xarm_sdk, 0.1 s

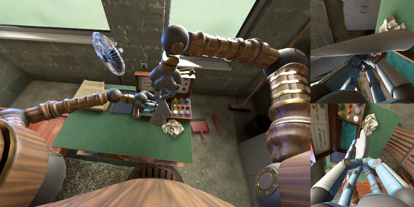R 460 -2 1223, 0 10 -99, -87 49 5, 0, tips 0 -10 180, 10 1 179, 0 10 178, -11 3 180. L 499 -1 1060, 9 -91 -41, -73 22 -64, 1, tips 0 11 181, 11 2 184, -1 -10 184, -11 -1 183. Camera 104 4 1708, 53 4 -85, 7 -100 0
right.set_servo_cartesian([459.6, -1.8, 1222.7, 177.0, 5.2, -119.9])
right.set_gripper_position(0)
right.move_thumb(0.0, -9.5, 179.8)
right.move_index(9.8, 1.2, 179.5)
right.move_middle(0.1, 10.2, 178.3)
right.move_ring(-10.9, 2.8, 179.8)
left.set_servo_cartesian([499.3, -0.7, 1059.6, -122.8, -40.2, -151.5])
left.set_gripper_position(4)
left.move_thumb(0.0, 10.7, 180.9)
left.move_index(11.0, 2.3, 184.1)
left.move_middle(-0.7, -9.8, 183.6)
left.move_ring(-10.9, -1.0, 182.5)

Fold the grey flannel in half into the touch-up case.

right.set_servo_cartesian([459.6, -1.6, 1222.8, 177.1, 5.1, -119.9])
right.move_thumb(0.0, 17.3, 161.6)
right.move_index(-26.0, -0.1, 151.3)
right.move_middle(0.3, -23.1, 153.9)
right.move_ring(25.4, -0.4, 151.4)
left.set_servo_cartesian([499.4, -0.8, 1059.5, -122.8, -40.2, -151.5])
left.set_gripper_position(0)
left.move_thumb(0.0, -18.3, 161.3)
left.move_index(-35.8, 0.4, 152.2)
left.move_middle(0.1, 36.2, 152.6)
left.move_ring(32.5, -0.3, 152.8)
